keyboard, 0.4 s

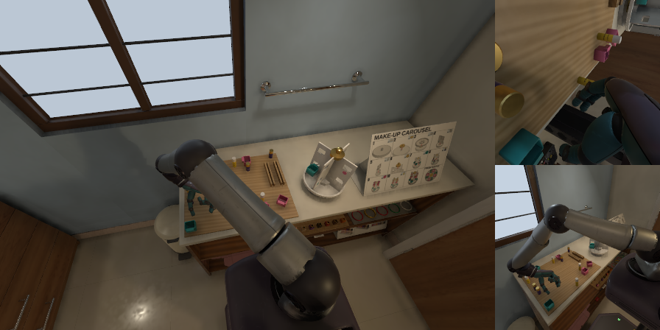R -185 769 360, 12 62 -77, 93 20 30, 57, tips 15 11 124, 24 83 125, 7 83 125, -10 40 66, -21 39 59. Base. Head -11 52. Camera 852, 0 79 61, 100 0 0

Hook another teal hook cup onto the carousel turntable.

> a32 f10 s19 k1 e3 j1
